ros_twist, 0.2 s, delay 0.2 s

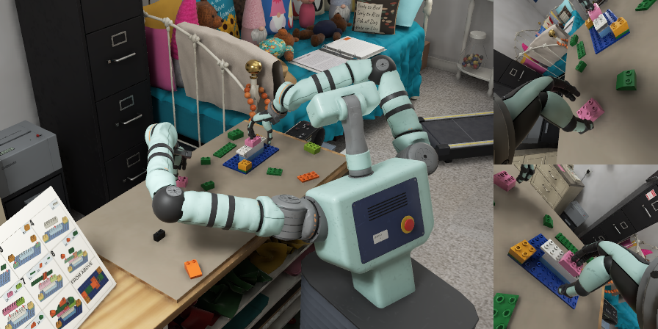R 575 27 94, 1 1 -100, 93 36 1, 50, tips 12 8 105, 20 70 105, 5 70 105. L 588 322 60, -1 0 -100, -73 68 1, 50, tips 13 -8 105, 20 -71 106, 6 -71 105. Base. Camera -897 1015 1092, 72 -46 -53, -54 -84 -1

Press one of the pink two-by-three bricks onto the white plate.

right_twist: {linear: {x: 0.003, y: 0.000, z: -0.002}, angular: {x: 0.00, y: 0.00, z: 0.00}}
right_gripper: {position: 0.050}
right_thumb: {thumb_x: 0.000, thumb_y: 0.000, thumb_z: 0.000}
right_index: {index_x: 0.000, index_y: 0.000, index_z: 0.000}
right_middle: {middle_x: 0.000, middle_y: 0.000, middle_z: 0.000}
left_twist: {linear: {x: 0.003, y: 0.000, z: -0.002}, angular: {x: 0.00, y: 0.00, z: 0.00}}
left_gripper: {position: 0.050}
left_thumb: {thumb_x: 0.000, thumb_y: 0.000, thumb_z: 0.000}
left_index: {index_x: 0.000, index_y: 0.000, index_z: 0.000}
left_middle: {middle_x: 0.000, middle_y: 0.000, middle_z: 0.000}
cmd_vel: {linear: {x: 0.000, y: 0.000}, angular: {z: 0.00}}
